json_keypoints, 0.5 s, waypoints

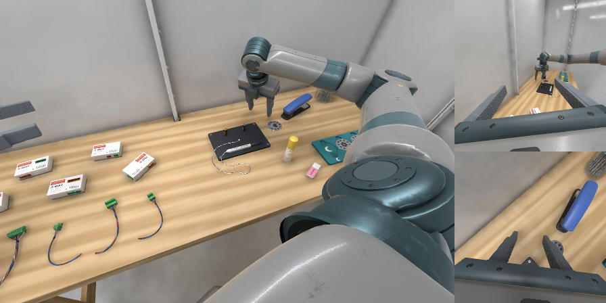R 528 -569 33, 11 -34 -93, -95 -31 0, 66. L 621 44 258, 1 -99 -11, -99 -2 16, 128. Base. Camera 115 -52 526, 50 -43 -75, -65 -76 0
{"right": {"points": [514.9, -528.6, 145.5, 569.3, -555.6, 33.3, 487.2, -582.6, 33.3]}, "left": {"points": [619.9, 163.7, 270.9, 547.8, 42.5, 269.9, 693.9, 46.2, 246.3]}, "base": [0.0, 0.0, 0.000]}

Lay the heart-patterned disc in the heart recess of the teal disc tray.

{"right": {"points": [453.4, -534.4, 142.7, 497.1, -577.4, 30.8, 410.7, -577.2, 30.3]}, "left": {"points": [619.3, 163.7, 271.2, 547.3, 42.5, 270.1, 693.4, 46.2, 246.8]}}
